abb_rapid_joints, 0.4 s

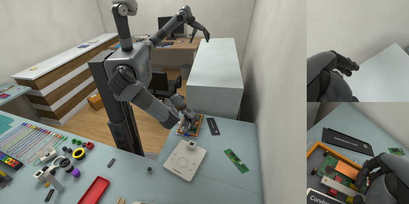R joints 44 6 -100 84 14 -92 129, 379 106 31, -3 0 -100, 92 -38 -3, 4, tips 17 32 108, 25 61 109, 6 44 75, -13 41 67. L joints -17 76 51 126 85 -91 21, 428 456 525, 0 0 -100, -100 0 0, 96, tips 17 13 122, 29 -106 123, 6 -107 125, -18 -107 121. Torso joints 791. Base. Camera 386 -788 877, -24 78 -58, 97 20 -12
T_ROB_R: MoveAbsJ [44.2,5.8,-100.3,83.9,13.7,-91.7,128.8], vmax, fine, tool0;
T_ROB_R: g_MoveTo 3.6;
T_ROB_R: Set_thumb [17.2,32.2,107.6];
T_ROB_R: Set_index [25.2,60.9,109.2];
T_ROB_R: Set_middle [5.6,43.7,74.9];
T_ROB_R: Set_ring [-13.1,40.6,66.6];
T_ROB_L: MoveAbsJ [-17.0,75.9,50.7,125.6,84.5,-90.8,20.8], vmax, fine, tool0;
T_ROB_L: g_MoveTo 96.0;
T_ROB_L: Set_thumb [16.9,12.7,122.0];
T_ROB_L: Set_index [29.1,-106.0,123.5];
T_ROB_L: Set_middle [5.6,-106.9,124.6];
T_ROB_L: Set_ring [-18.0,-107.0,121.0];
Set_torso [790.6];
Set_base [0.0,0.0,0.0];

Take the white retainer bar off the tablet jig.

T_ROB_R: MoveAbsJ [43.7,5.7,-100.8,82.8,13.1,-90.4,129.2], vmax, fine, tool0;
T_ROB_R: g_MoveTo 3.8;
T_ROB_R: Set_thumb [17.2,32.0,107.6];
T_ROB_R: Set_index [25.1,61.3,109.1];
T_ROB_R: Set_middle [5.6,43.7,74.4];
T_ROB_R: Set_ring [-13.1,40.6,66.5];
